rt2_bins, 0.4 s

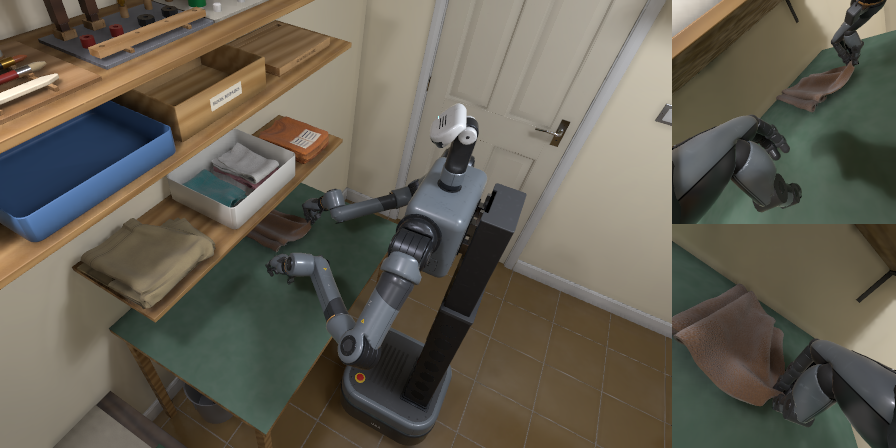R 588 -149 60, 5 -2 -100, 97 -24 6, 1, tips 16 32 123, 24 49 124, 6 49 125, -13 48 121. L 483 213 135, 5 -3 -100, -93 37 -5, 45, tips 17 -16 123, 26 -78 124, 6 -78 124, -15 -78 121. Base. Camera -58 998 1365, 29 -64 -71, -88 -47 7

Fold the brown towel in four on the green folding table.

0 122 109 130 128 128 124 255 128 128 128 128 128 128 128 128 128 128 128 128 128 128 128 128 128 128 134 128 128 128 128 128 128 128 128 128 128 128 128 128 128 128
